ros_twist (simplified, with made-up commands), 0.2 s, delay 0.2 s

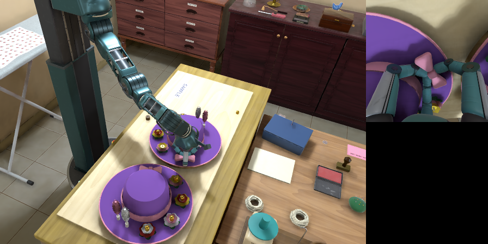R 630 -244 32, 1 -1 -100, -60 -80 0, 8, tips 0 -6 134, 21 12 135, -6 4 134. Base. Camera 931 -1026 1001, -28 68 -68, 90 42 5

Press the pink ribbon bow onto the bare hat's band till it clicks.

twist: {linear: {x: -0.001, y: 0.001, z: -0.003}, angular: {x: 0.00, y: 0.00, z: 0.00}}
gripper: {position: 0.000}
thumb: {thumb_x: 0.000, thumb_y: 0.000, thumb_z: 0.000}
index: {index_x: 0.000, index_y: 0.000, index_z: 0.000}
middle: {middle_x: 0.000, middle_y: 0.000, middle_z: 0.000}
cmd_vel: {linear: {x: 0.000, y: 0.000}, angular: {z: 0.00}}
